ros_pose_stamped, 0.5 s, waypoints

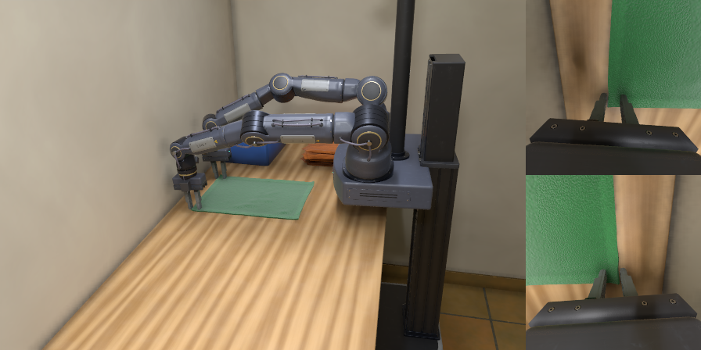R 654 -120 14, -8 0 -100, 99 -6 -8, 25. L 668 143 14, -8 1 -100, -99 6 8, 24. Base. Camera 47 1543 809, 23 -88 -41, -97 -23 -5
right_pose: {position: {x: 0.6535, y: -0.1201, z: 0.0142}, orientation: {x: -0.728, y: -0.684, z: 0.030, w: 0.030}}
right_gripper: {position: 0.0245}
left_pose: {position: {x: 0.6677, y: 0.1427, z: 0.0139}, orientation: {x: 0.685, y: -0.727, z: -0.031, w: 0.028}}
left_gripper: {position: 0.0240}
base: {forward: 0.0000, left: 0.0000, turn_left: 0.000}

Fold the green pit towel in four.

right_pose: {position: {x: 0.6487, y: -0.1201, z: 0.0124}, orientation: {x: -0.728, y: -0.684, z: 0.030, w: 0.033}}
right_gripper: {position: 0.0167}
left_pose: {position: {x: 0.6628, y: 0.1426, z: 0.0123}, orientation: {x: 0.685, y: -0.727, z: -0.032, w: 0.028}}
left_gripper: {position: 0.0168}
base: {forward: 0.0000, left: -0.0002, turn_left: 0.000}
